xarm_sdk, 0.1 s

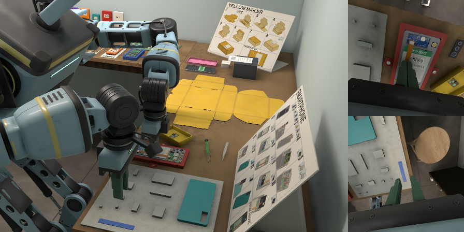R 481 -342 139, 0 0 -100, 0 -100 0, 22. L 462 -18 29, 0 -1 -100, 0 100 -1, 0. Base. Camera 728 -940 676, -19 86 -48, 97 24 4
right.set_servo_cartesian([480.9, -342.0, 139.2, -179.9, -0.3, 0.2])
right.set_gripper_position(170)
left.set_servo_cartesian([461.7, -18.3, 29.2, -179.6, -0.1, -180.0])
left.set_gripper_position(0)
base.move(0.0, 0.0, 0.0)

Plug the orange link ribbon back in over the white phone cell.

right.set_servo_cartesian([481.0, -342.1, 139.1, -179.9, -0.3, 0.2])
left.set_servo_cartesian([461.7, -18.3, 31.6, -179.4, -0.2, -180.0])
left.set_gripper_position(39)
base.move(-0.1, 0.1, 0.0)
